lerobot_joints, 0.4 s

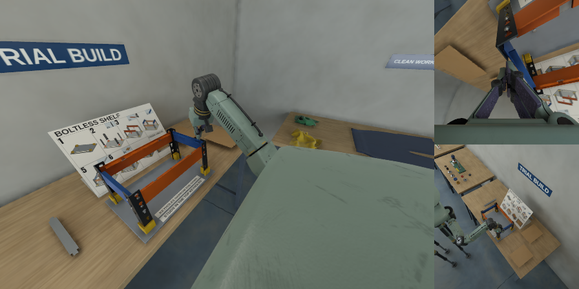R joints 99 93 -57 87 83 -98 17, 584 -504 200, 39 -22 -89, 51 86 1, 0. Torso joints 615. Base. Head -57 33. Camera 204 -75 515, 46 -70 -55, -84 -55 0
{"j1.pos": 98.8, "j2.pos": 92.6, "j3.pos": -56.6, "j4.pos": 86.9, "j5.pos": 82.7, "j6.pos": -97.8, "j7.pos": 16.9, "grip.pos": 0, "t1.pos": 615.4, "forward.pos": 0.0, "left.pos": 0.0, "turn_left.pos": 0.0, "pan.pos": -56.9, "tilt.pos": 33.2}

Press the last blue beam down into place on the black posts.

{"j1.pos": 98.6, "j2.pos": 92.7, "j3.pos": -56.7, "j4.pos": 86.5, "j5.pos": 82.9, "j6.pos": -98.0, "j7.pos": 16.7, "grip.pos": 4, "t1.pos": 616.0, "forward.pos": 0.1, "left.pos": 0.0, "turn_left.pos": 0.0, "pan.pos": -56.9, "tilt.pos": 33.2}
